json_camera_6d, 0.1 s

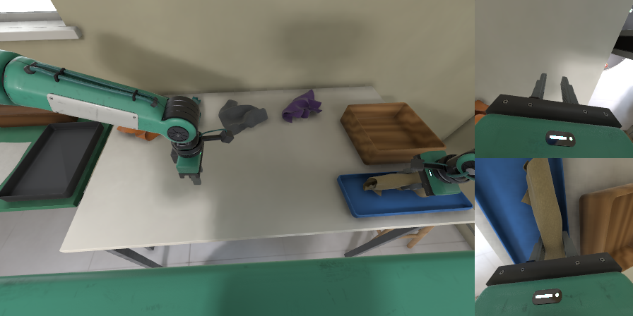R 516 68 609, -2 29 96, -7 -95 29, 33. L -112 48 562, 0 60 80, 0 80 -60, 31. Head -3 53. Camera 573, 0 -60 -80
{"right": {"position": [0.516, 0.068, 0.609], "rotation": [-0.998, 0.058, -0.041, -0.067, -0.954, 0.291], "gripper": 0.033}, "left": {"position": [-0.112, 0.048, 0.562], "rotation": [1.000, -0.002, -0.002, 0.001, 0.800, -0.601], "gripper": 0.031}, "head": [-0.050, 0.923]}

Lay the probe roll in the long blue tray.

{"right": {"position": [0.517, 0.084, 0.605], "rotation": [-0.998, 0.057, -0.041, -0.064, -0.977, 0.203], "gripper": 0.028}, "left": {"position": [-0.112, 0.048, 0.562], "rotation": [1.000, -0.003, -0.003, 0.000, 0.800, -0.600], "gripper": 0.031}, "head": [-0.049, 0.923]}
